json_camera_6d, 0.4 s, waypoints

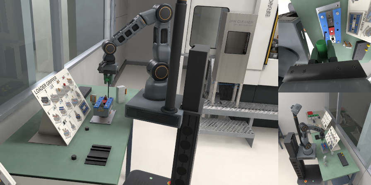R -170 -62 1360, -6 94 35, -99 -9 9, 17. Base. Camera 1516, 6 -94 -34
{"arm": {"position": [-0.170, -0.062, 1.360], "rotation": [-0.112, 0.341, -0.933, -0.992, -0.092, 0.085], "gripper": 0.017}, "base": [0.000, 0.000, 0.000]}

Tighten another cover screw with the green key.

{"arm": {"position": [-0.171, -0.050, 1.339], "rotation": [0.706, 0.286, -0.648, -0.706, 0.207, -0.678], "gripper": 0.000}, "base": [0.000, 0.000, 0.000]}
